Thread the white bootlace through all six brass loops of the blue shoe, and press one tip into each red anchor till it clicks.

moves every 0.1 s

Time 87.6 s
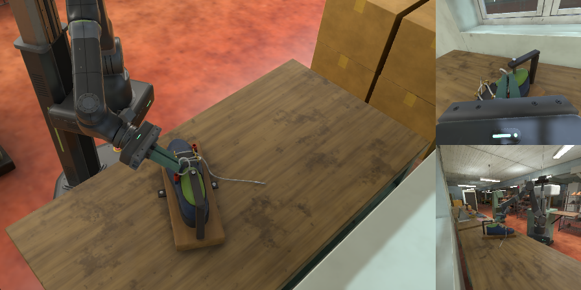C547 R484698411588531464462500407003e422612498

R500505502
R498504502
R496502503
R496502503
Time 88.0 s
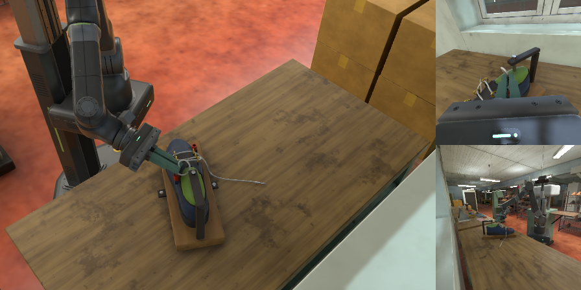C547 R484699411588530464462500407003e422613497

R495504504
R496505503
R498506502
R499507502
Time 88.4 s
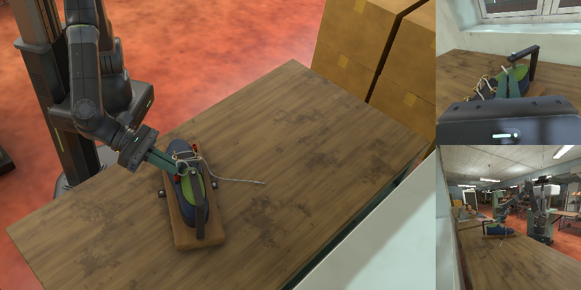C547 R483701412588530464462500407003e421613496

R499507502
R499507502
hold
hold
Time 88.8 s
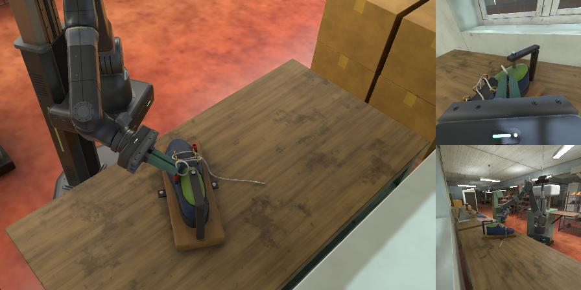C547 R483701412589528464462500407003e421614495

R501500500500500500500
hold
hold
hold
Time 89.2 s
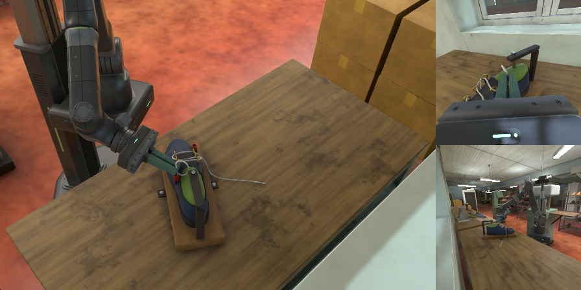C547 R483701412589528464462500407003e421614495

R500500501500500500500
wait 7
R500499501500500500515
hold
hold
hold
hold
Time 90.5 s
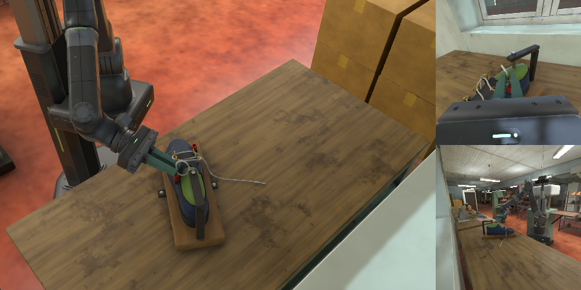C547 R482701412589528464462500407019e421614495

hold
R500500501500500500508
R494499505500500502500
R485496510501500503500
